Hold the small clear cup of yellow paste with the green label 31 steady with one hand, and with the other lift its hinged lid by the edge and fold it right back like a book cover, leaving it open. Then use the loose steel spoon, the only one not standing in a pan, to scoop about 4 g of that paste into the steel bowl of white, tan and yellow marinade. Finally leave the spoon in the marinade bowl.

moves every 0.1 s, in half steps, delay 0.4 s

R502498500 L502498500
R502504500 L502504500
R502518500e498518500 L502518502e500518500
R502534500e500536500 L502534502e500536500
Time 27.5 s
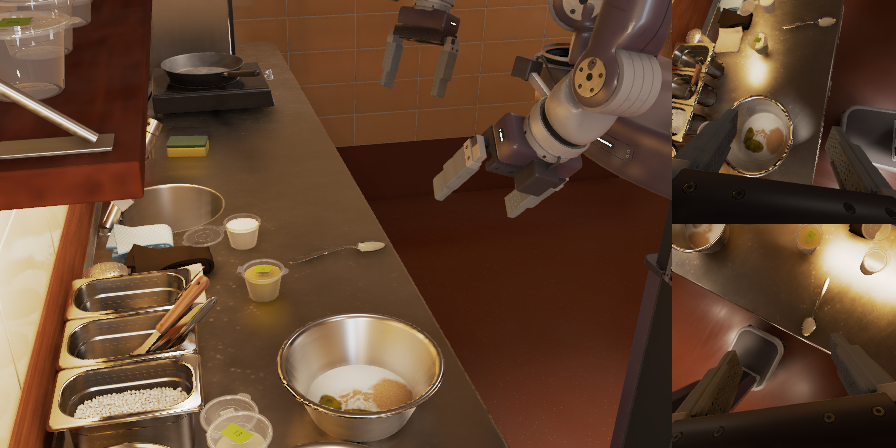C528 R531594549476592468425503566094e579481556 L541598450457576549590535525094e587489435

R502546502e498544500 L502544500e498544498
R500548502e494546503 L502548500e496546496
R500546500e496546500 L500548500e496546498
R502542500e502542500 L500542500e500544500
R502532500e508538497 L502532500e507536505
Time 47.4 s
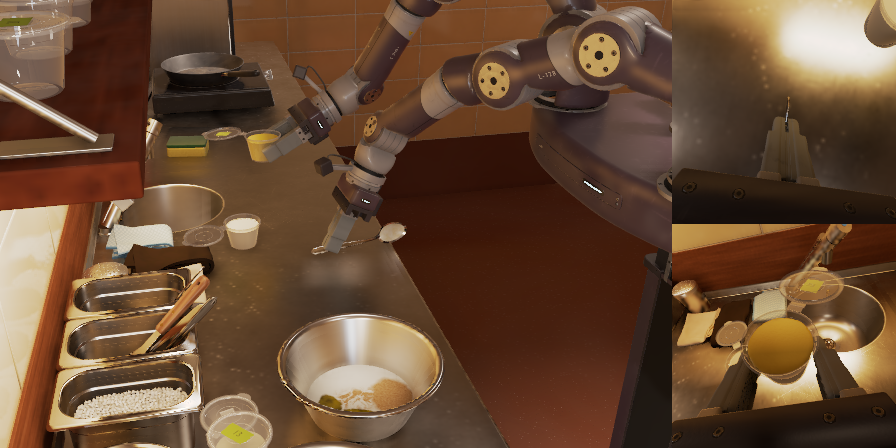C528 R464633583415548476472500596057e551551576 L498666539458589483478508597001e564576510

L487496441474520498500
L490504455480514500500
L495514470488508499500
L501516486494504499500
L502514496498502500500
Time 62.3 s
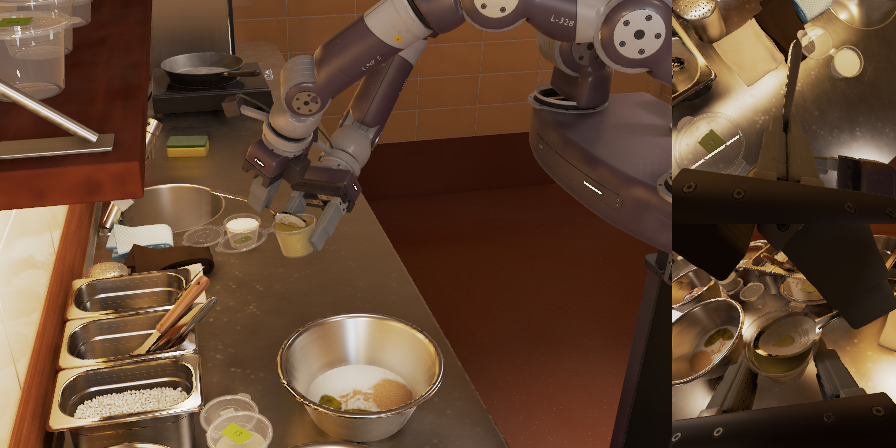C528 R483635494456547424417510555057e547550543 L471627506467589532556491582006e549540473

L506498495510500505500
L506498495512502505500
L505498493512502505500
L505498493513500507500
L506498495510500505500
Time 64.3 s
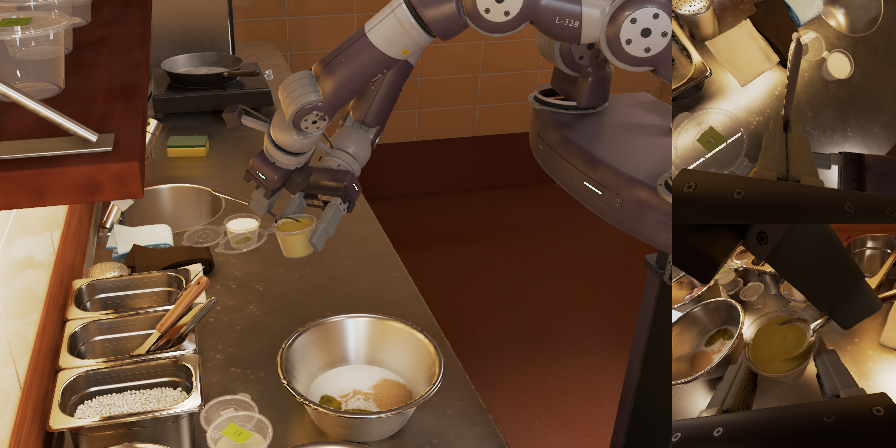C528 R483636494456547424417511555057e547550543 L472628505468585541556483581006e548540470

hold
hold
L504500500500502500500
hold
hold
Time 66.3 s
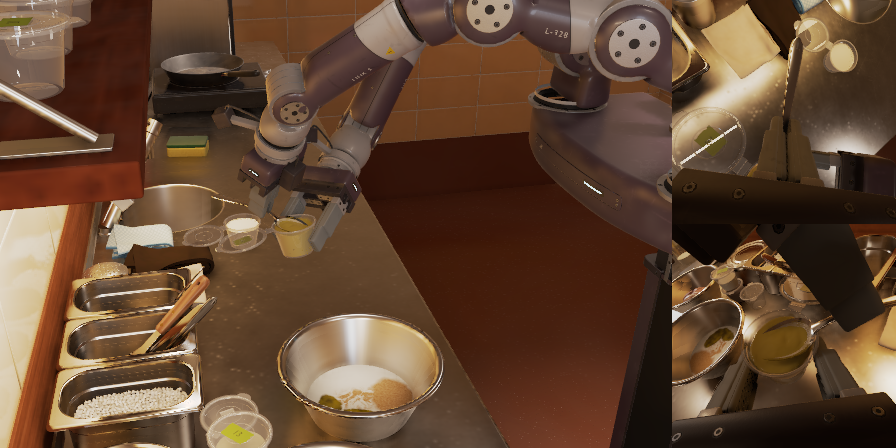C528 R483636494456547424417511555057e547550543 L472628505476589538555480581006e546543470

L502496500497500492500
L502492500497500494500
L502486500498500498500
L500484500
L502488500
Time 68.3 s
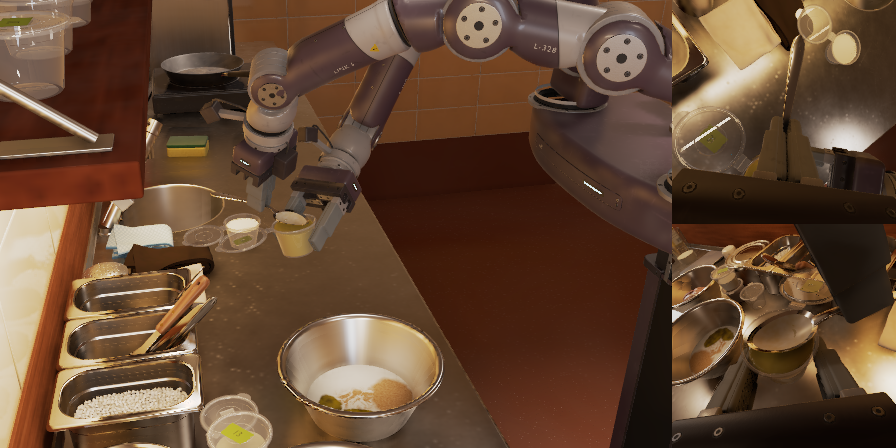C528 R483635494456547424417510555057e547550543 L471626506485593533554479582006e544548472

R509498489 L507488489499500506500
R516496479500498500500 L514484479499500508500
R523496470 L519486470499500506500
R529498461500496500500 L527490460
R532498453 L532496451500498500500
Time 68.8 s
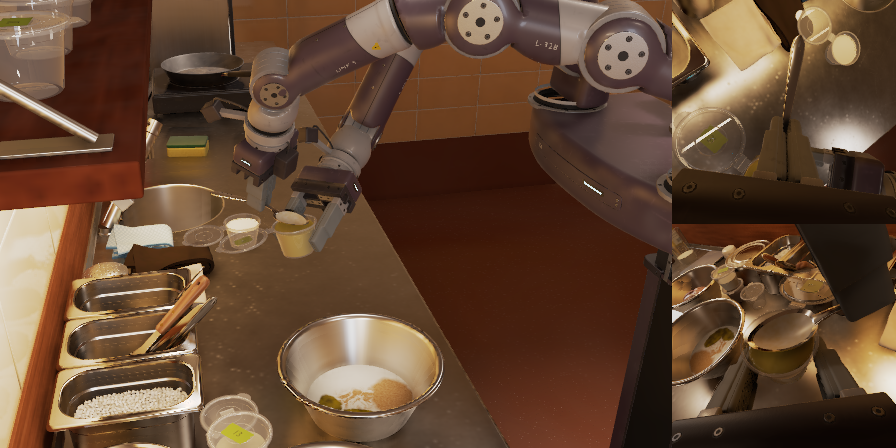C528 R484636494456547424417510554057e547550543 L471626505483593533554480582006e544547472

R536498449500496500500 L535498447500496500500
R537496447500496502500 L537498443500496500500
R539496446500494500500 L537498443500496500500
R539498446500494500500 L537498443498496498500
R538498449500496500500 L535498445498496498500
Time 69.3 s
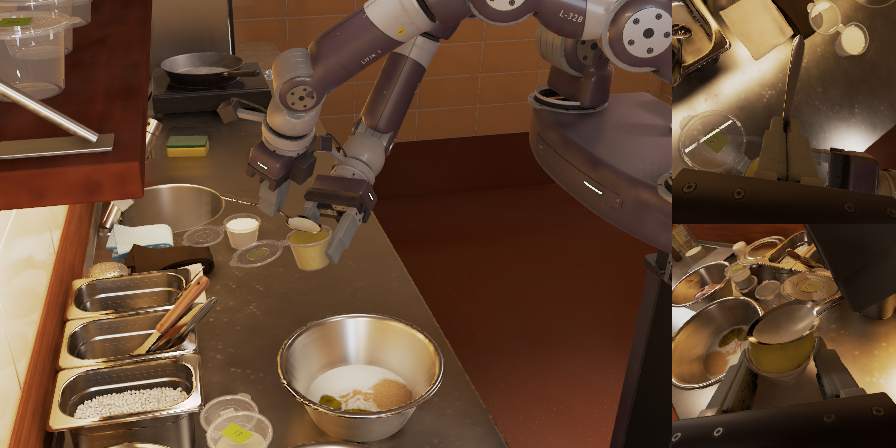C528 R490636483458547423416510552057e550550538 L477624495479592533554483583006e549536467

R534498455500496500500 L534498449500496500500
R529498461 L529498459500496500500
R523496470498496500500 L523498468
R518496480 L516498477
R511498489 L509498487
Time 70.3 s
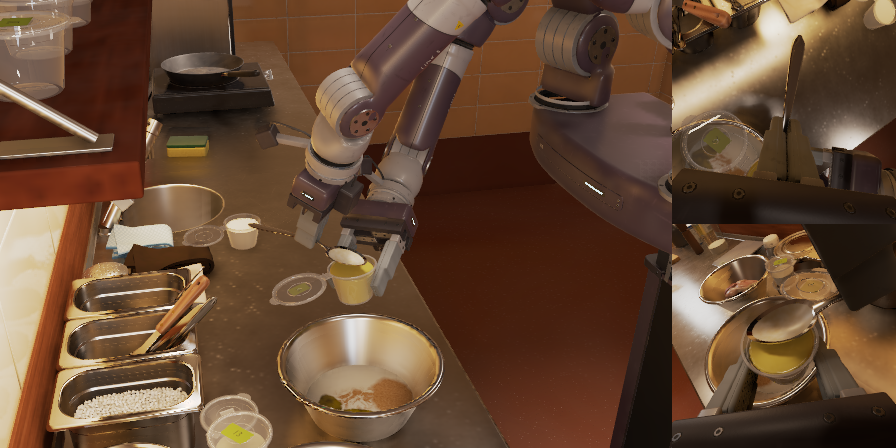C528 R504635462463547420412510547057e558549526 L491624472477592532549483585006e557525455

L502498502500498500500
hold
hold
hold
hold
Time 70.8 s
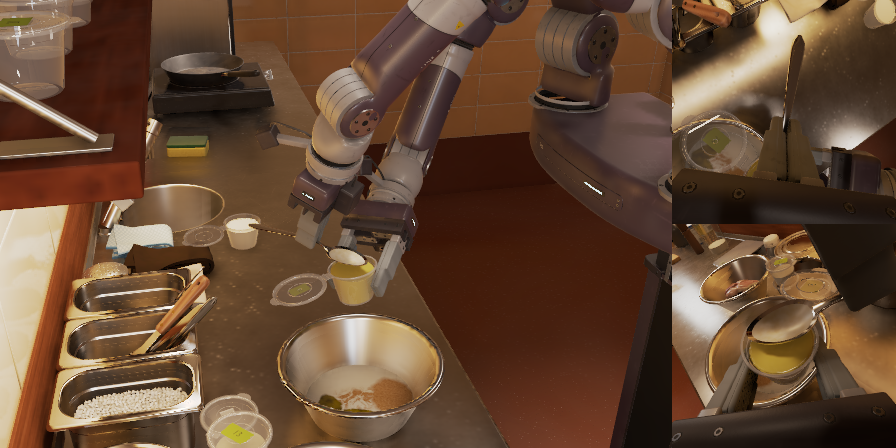C528 R504635461463547420412511547057e558549526 L491624472477592532549483585006e558525455

hold
hold
hold
hold
L504506500504500504500
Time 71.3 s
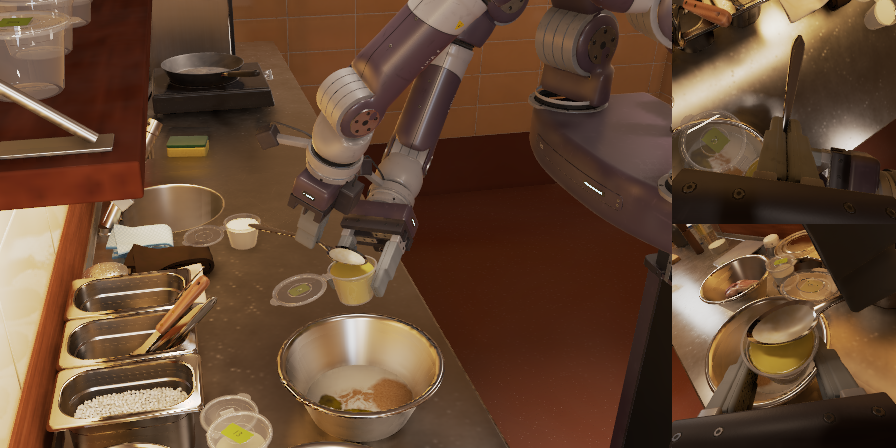C528 R504635461463547420412511547057e558549526 L491624472477592531548483586006e558525455

L504512500507500507500
L506510497509500511500
L508506497509500515500
L508502497510500517500
L510498497507500515500e509500487
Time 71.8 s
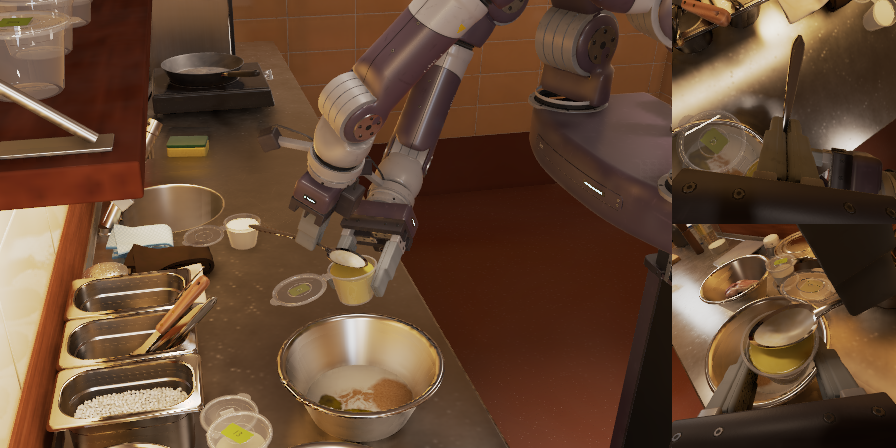C528 R504635461463547420412511547057e558549526 L491625472475591533549482585006e558525454

L508498497507500513500e507498491
L506500497505500510500
L504498500503500506500
hold
L504500502500502498500
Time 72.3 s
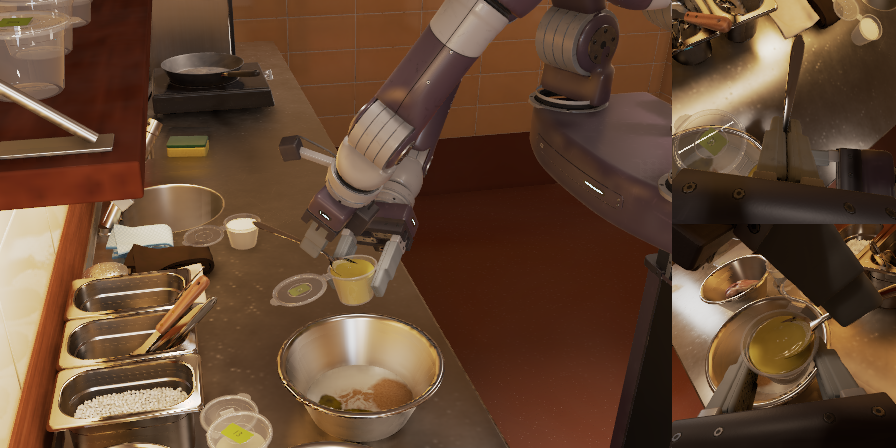C528 R504635461463547420412511547057e558549526 L492626471463584540551482584006e560526452

L504500502498500496500
L502500500495500494500
L502502502495500492500
L502502502497500492500
R502496502500500502500 L502502502497500494500
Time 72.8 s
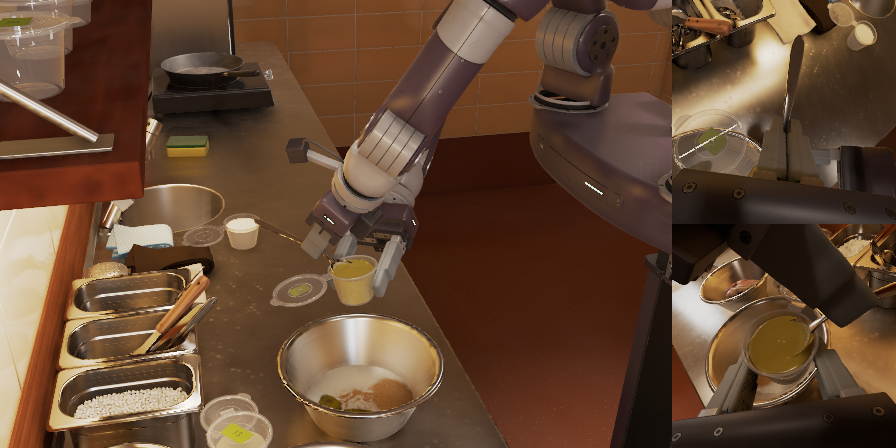C528 R505636461463547420412511547057e558549526 L493626471461582542552482584006e561526450

R502494500500500502492 L502502500495500494500
L504502500495500492500
L502502502497500492500
R500496502 L502504502497502494500
L502504502495502494500
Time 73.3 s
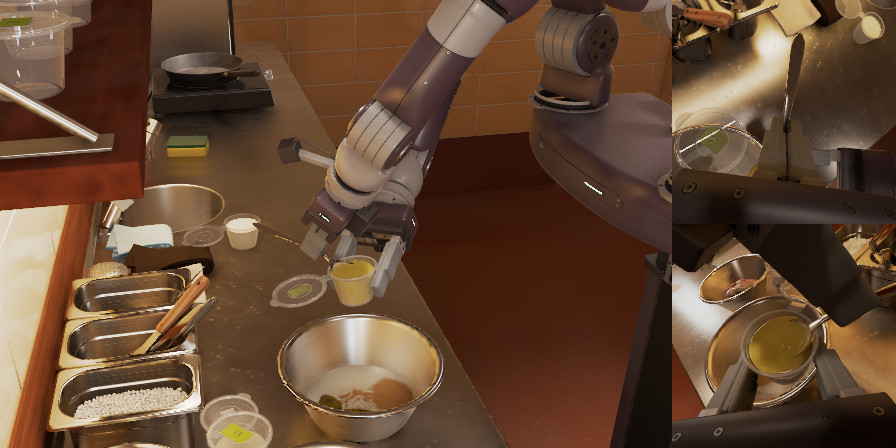C528 R504636461463548420413511547057e558549526 L492627471465585539550482584006e559526451

L502504502495500492500
L504504502495500492500
hold
L504502502
hold
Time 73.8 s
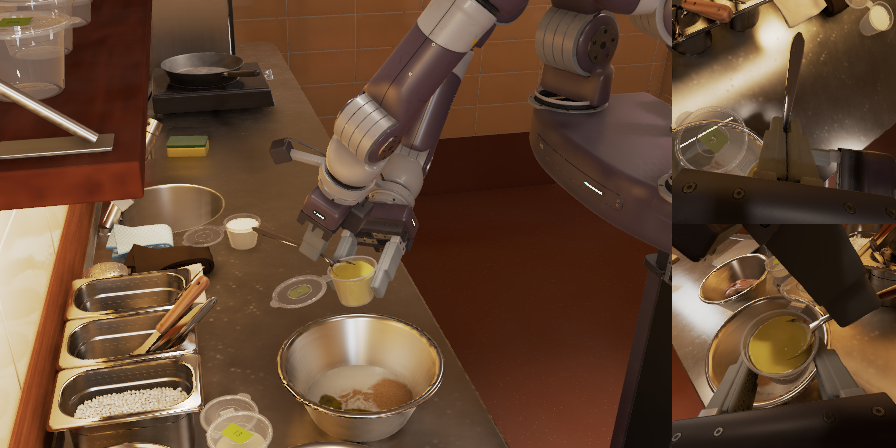C528 R504636461463548420413511548057e558549526 L492627471471589536549481585006e558526452

hold
hold
hold
hold
hold
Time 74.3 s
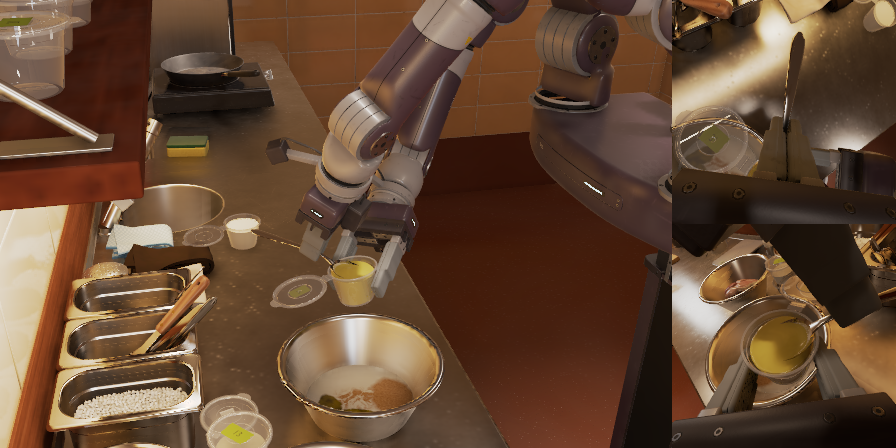C528 R505636461463548420413511547057e558549526 L492628471473590535549482585006e557526453

hold
hold
L504504502500502496500
L504504502498502496500
L504504502498500496500
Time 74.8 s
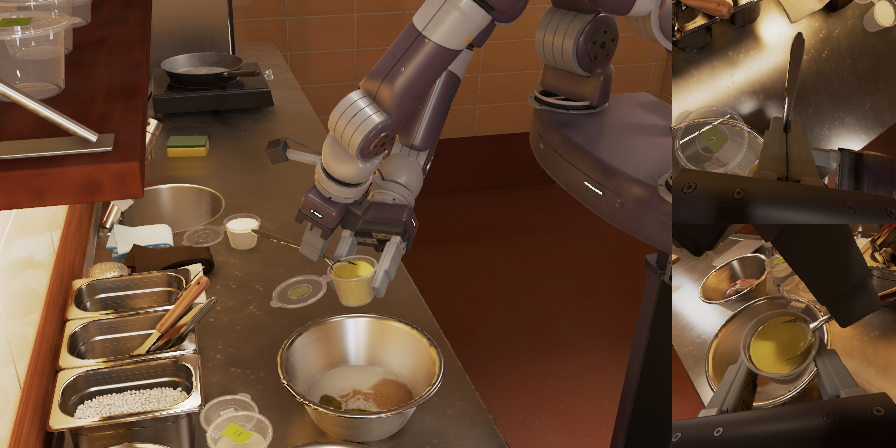C528 R504636461463548420413511547057e558549526 L492628471473590535549481585006e557526453

L504504502497500494500
L504504502495500494500
L502504500495500494500
L504504502497502494500
L504504502498502496500
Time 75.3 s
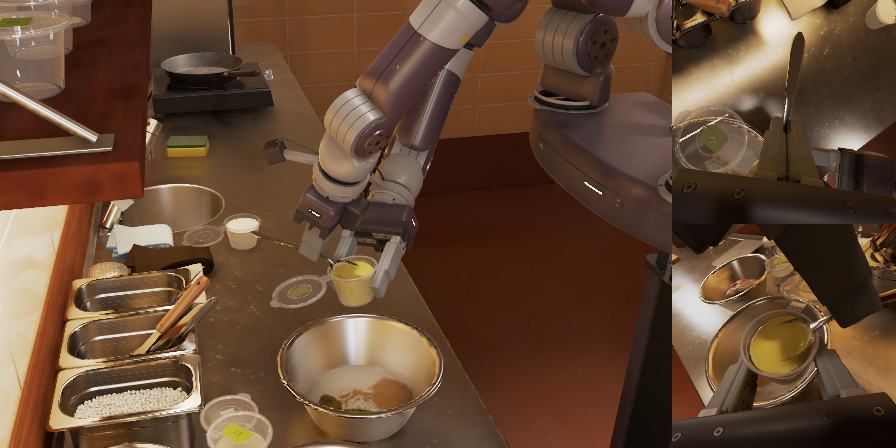C528 R504636461463548420413511547057e558549526 L492628471475591534548481585006e556526453

L504504500498502496500
L504504500495502494500
L504504500495500494500
L504506502497500494500
L502504502497502494500
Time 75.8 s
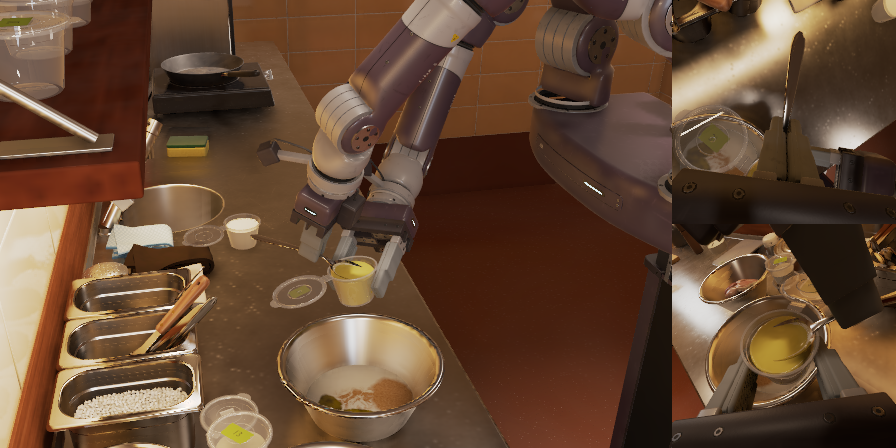C528 R504636461463548420413511547057e558549526 L492628471479593532548481586006e555527454

L502504500496502496500
L504504500496500496500
L504504500498500496500
hold
hold
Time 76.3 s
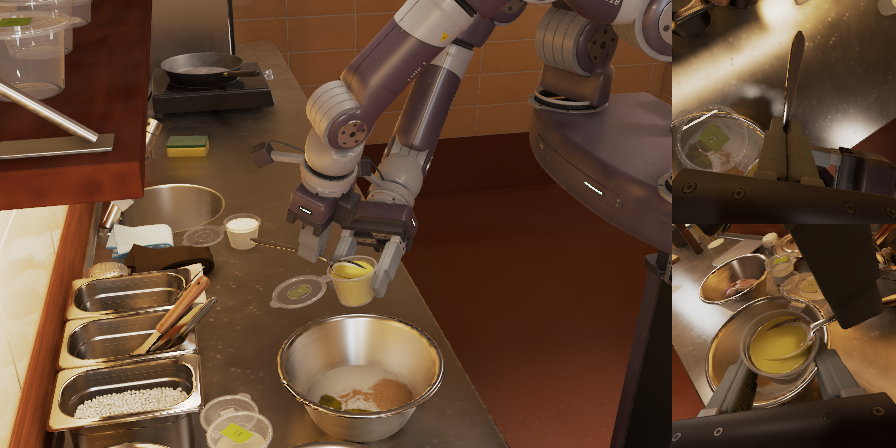C528 R504636461463548420413511547057e558549526 L492629471484594529547481586006e554528455

hold
hold
hold
hold
hold
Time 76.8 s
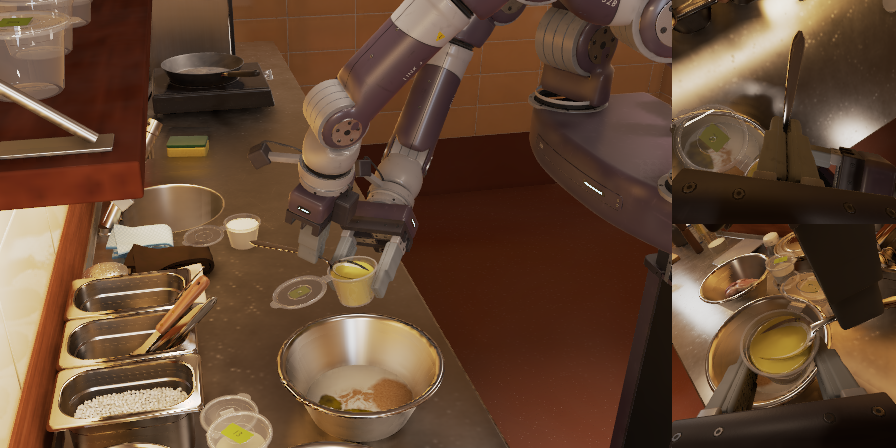C528 R504636461463548420413511547057e558549526 L492629471486595528546482587006e553529455

hold
hold
L504502502498502498500
hold
L504502500498500498500
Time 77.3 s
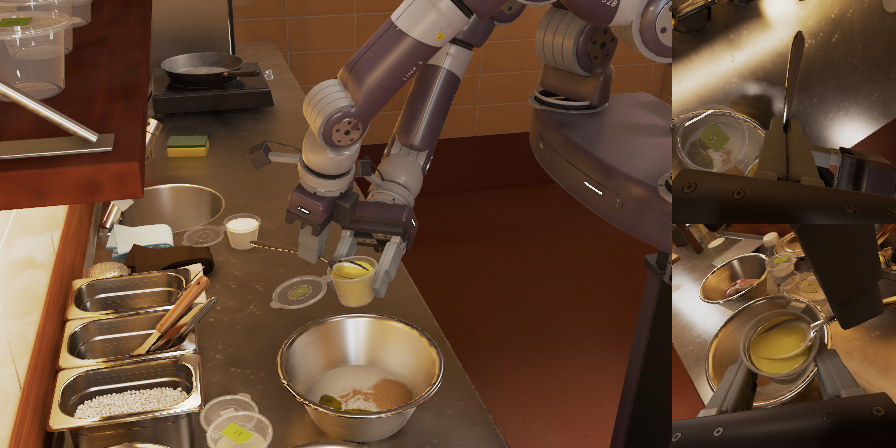C528 R504636461463548420413511547057e558549526 L492629471486595528546482587006e553529455

L504502500498500498500
L504502500498502498500
L504502502496502498500
hold
L504504500498500496500
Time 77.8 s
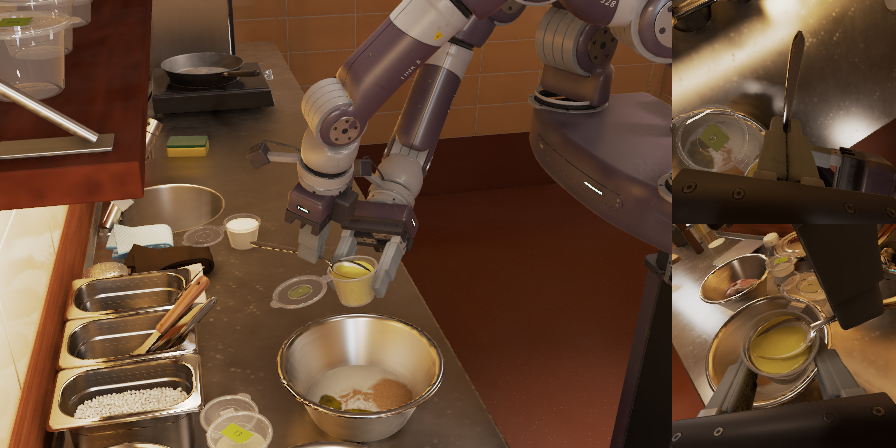C528 R505636461463548420412511547057e558549526 L492629471487595527546482587006e553529455

L504504500
L504502500498502498500
L504502500498502498500
L504502500498500498500
L504502502496500498500
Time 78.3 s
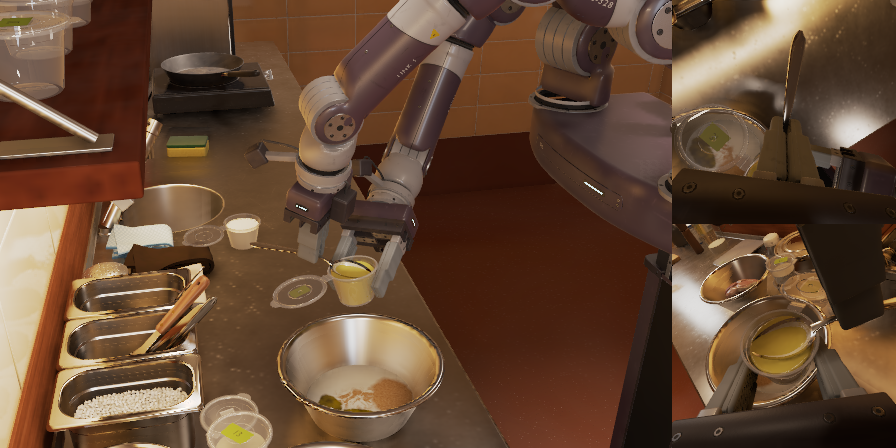C528 R505636461463548420412511547057e558549526 L492629471489596525546483587006e553529456

hold
L504502500498502498500
hold
hold
hold
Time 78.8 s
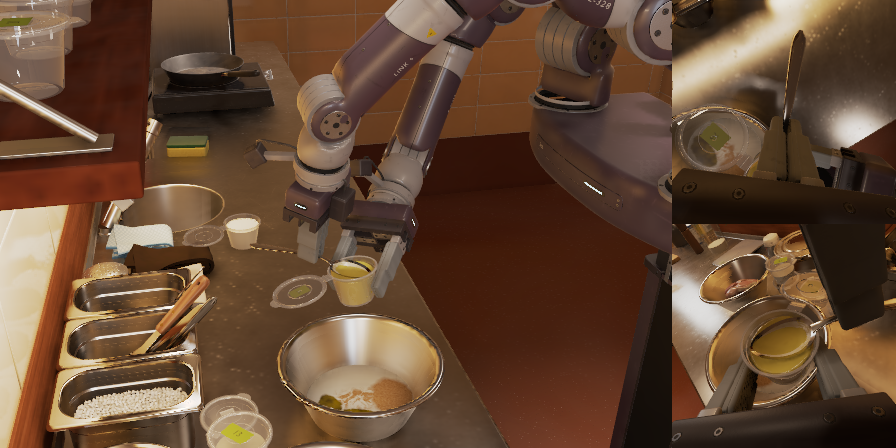C528 R504636461463547420413511547057e558549526 L492629471490597523546484588006e553529457

hold
hold
hold
hold
hold
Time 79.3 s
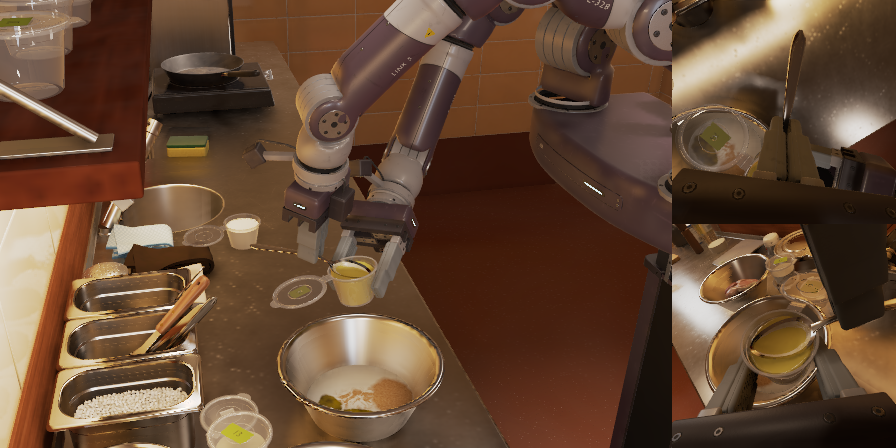C528 R504636461463548420413511547057e558549526 L492629471490597523546484588006e552530457

L504502500500500498500
hold
L504500500498502498500
hold
L506500499498500498500
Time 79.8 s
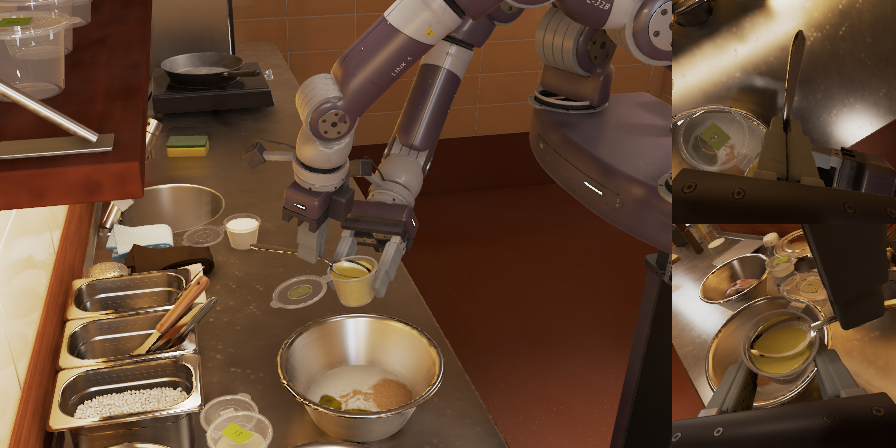C528 R504636461463548420413511547057e558549526 L492629471490597522546484588006e552530457

hold
hold
L504500500498502498500
hold
L504500502498500498500
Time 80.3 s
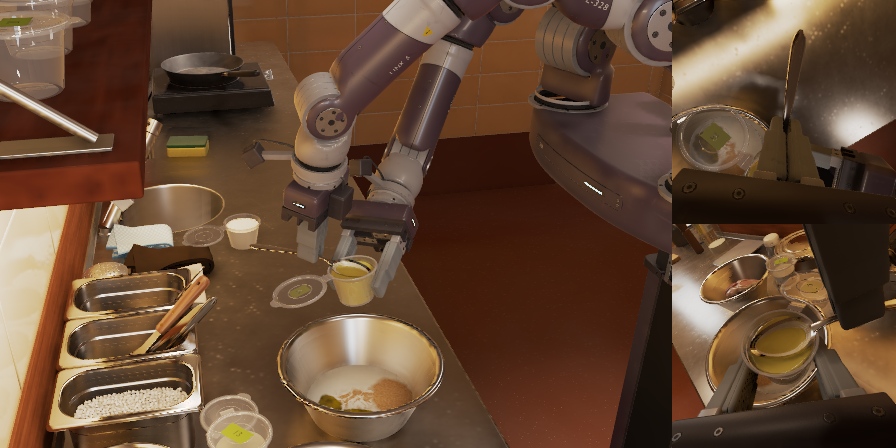C528 R504636461463547420412511547057e558549526 L492629471491597521545485588006e552530457

hold
L506500499498502498500
hold
hold
L504500500498500496500
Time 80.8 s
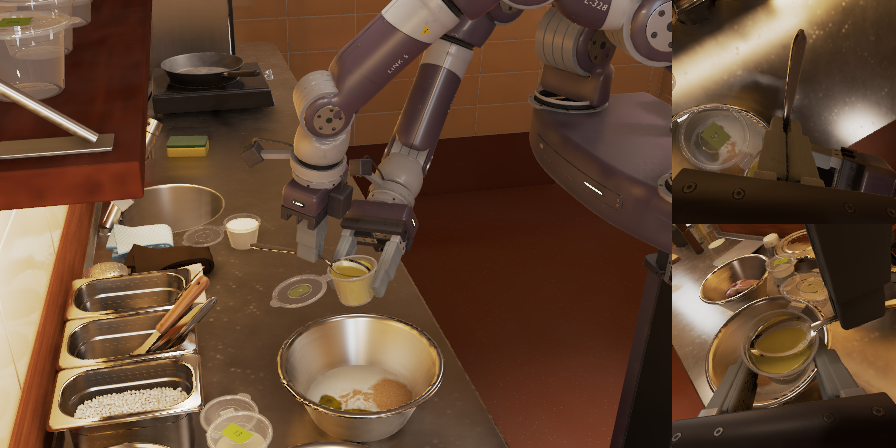C528 R504635461463547420412511547057e558549526 L492629471492598520545485588006e552530458

hold
hold
hold
hold
hold
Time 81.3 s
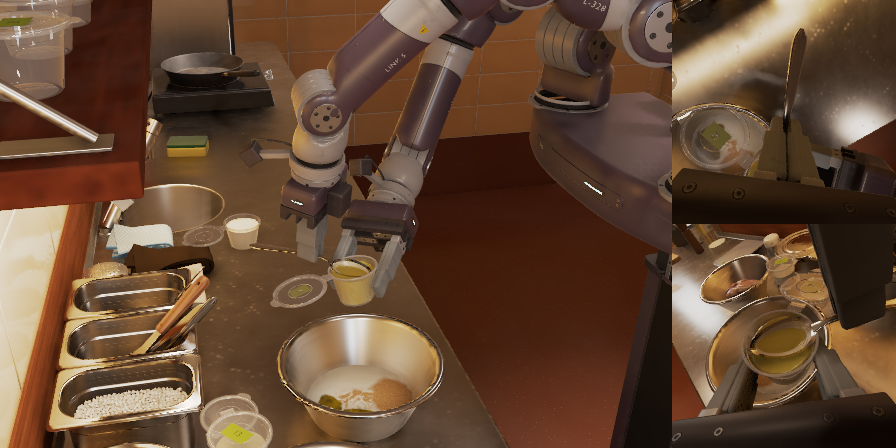C528 R505635461463547420412511547056e558549526 L492629471493598519545486588006e552530458

hold
hold
hold
hold
hold
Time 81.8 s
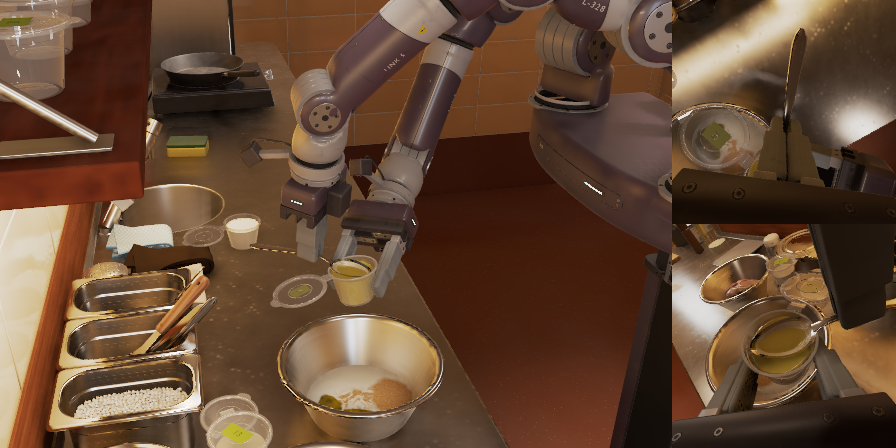C528 R504635461463547420412511547056e558549526 L492629471493598519545486588006e552530458

hold
L504498502
L502498502498502496500
L502494502
L502492500498500498500
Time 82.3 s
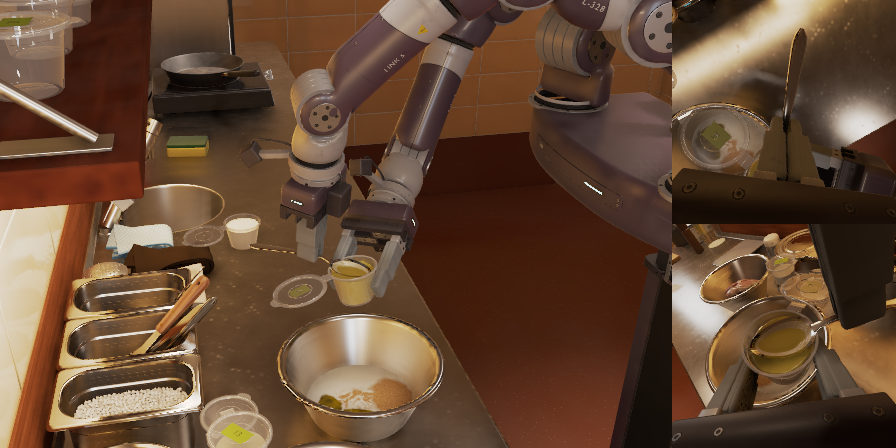C528 R504635461463547420412511547056e558549526 L492629471493598519545486588006e552530458

L502490500498500498500
L502488500498500496500
L502490502496500498500
L502492502496500498500
hold
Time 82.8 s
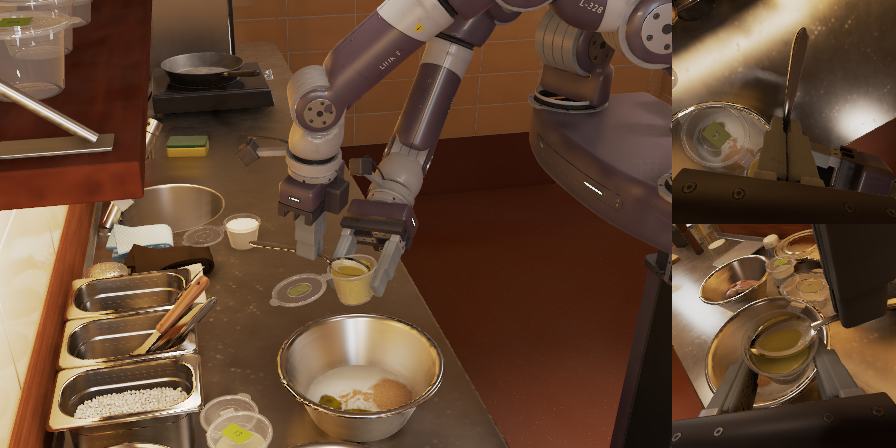C528 R504635461463547420412510547056e558549526 L491628471495598518545486588006e551531459

L502496500
hold
hold
hold
hold
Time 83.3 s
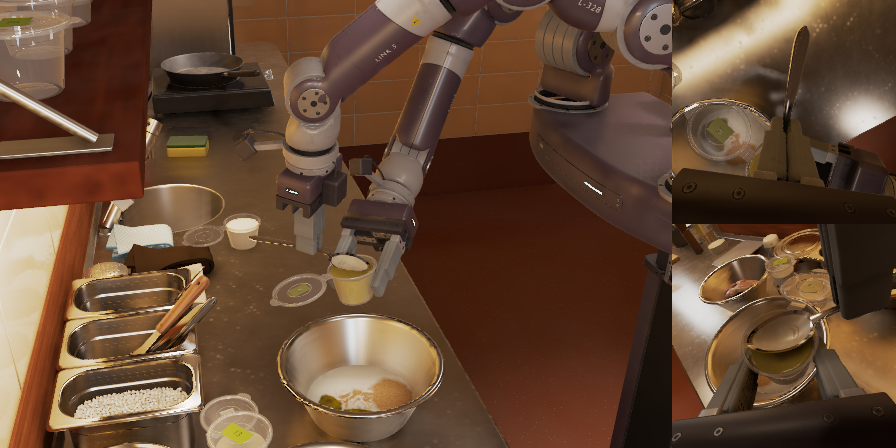C528 R504635461463547420412510547056e558549526 L491626471497599515545488589006e551531459

hold
hold
hold
hold
hold
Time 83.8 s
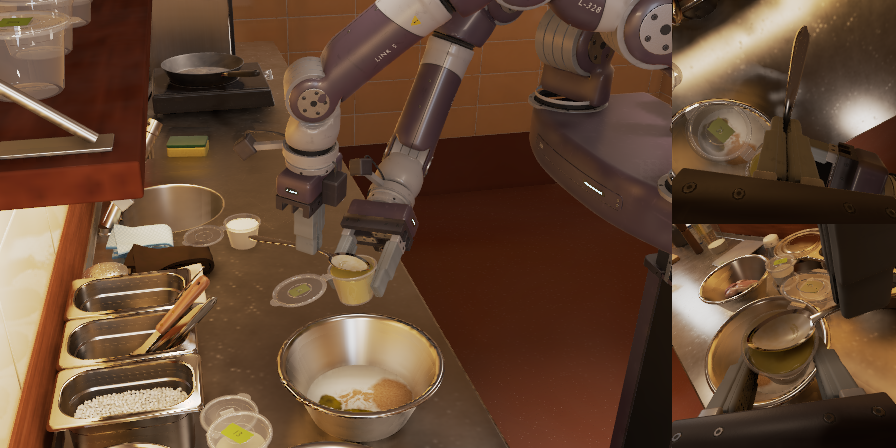C528 R504635461463547420412510547056e558549526 L491626471497599515545488589006e551531459

hold
hold
hold
hold
hold
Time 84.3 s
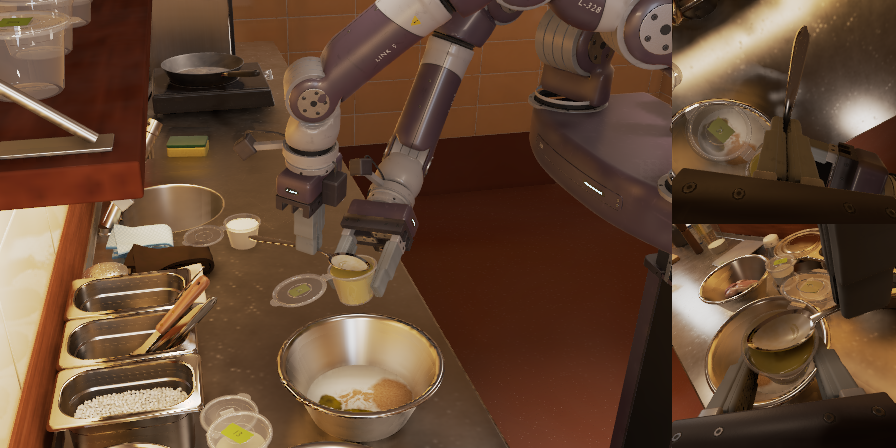C528 R504635461463547420412510547056e558549526 L491626471497599515545488589006e551531459

L504492502
L504486500502502498500
L504480500
L502478498500502498500
L502476498500502496500
